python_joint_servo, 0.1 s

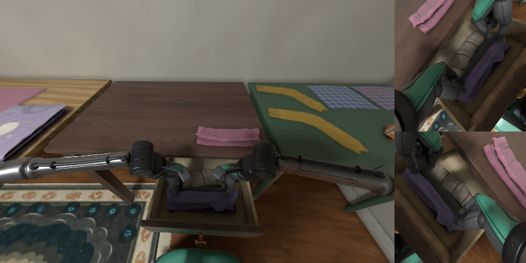R joints 76 54 -87 129 57 -71 59, 368 -83 720, -40 -1 -92, 86 36 -37, 0, tips 18 36 126, 19 53 126, 6 45 62, -10 43 56, -22 42 51. L joints 81 57 -92 131 58 -67 59, 361 86 724, -39 -1 -92, -85 38 36, 0, tips 16 -38 125, 16 -56 126, 6 -45 63, -10 -43 56, -22 -42 51. Torso joints 155. Base. Head 3 32. Camera 195 5 1195, 69 4 -72, 5 -100 -1
right.servo_j([1.333, 0.950, -1.510, 2.256, 0.997, -1.236, 1.023])
right.gripper.move(0.000)
right.move_thumb(0.018, 0.036, 0.126)
right.move_index(0.019, 0.053, 0.126)
right.move_middle(0.006, 0.045, 0.062)
right.move_ring(-0.010, 0.043, 0.056)
right.move_little(-0.022, 0.042, 0.051)
left.servo_j([1.420, 0.994, -1.601, 2.294, 1.015, -1.167, 1.028])
left.gripper.move(0.000)
left.move_thumb(0.016, -0.038, 0.125)
left.move_index(0.016, -0.056, 0.126)
left.move_middle(0.006, -0.045, 0.063)
left.move_ring(-0.010, -0.043, 0.056)
left.move_little(-0.022, -0.042, 0.051)
torso.move(0.155)
base.move(0.000, 0.000, 0.000)
head.move(0.052, 0.557)

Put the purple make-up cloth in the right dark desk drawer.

right.servo_j([1.317, 0.951, -1.522, 2.239, 0.936, -1.203, 1.022])
right.move_thumb(0.016, 0.052, 0.121)
right.move_index(0.019, 0.038, 0.121)
right.move_middle(0.006, 0.045, 0.063)
right.move_ring(-0.011, 0.043, 0.056)
right.move_little(-0.021, 0.041, 0.051)
left.servo_j([1.424, 0.985, -1.633, 2.272, 0.962, -1.134, 1.036])
left.move_thumb(0.017, -0.054, 0.120)
left.move_index(0.018, -0.042, 0.121)
left.move_little(-0.021, -0.042, 0.051)
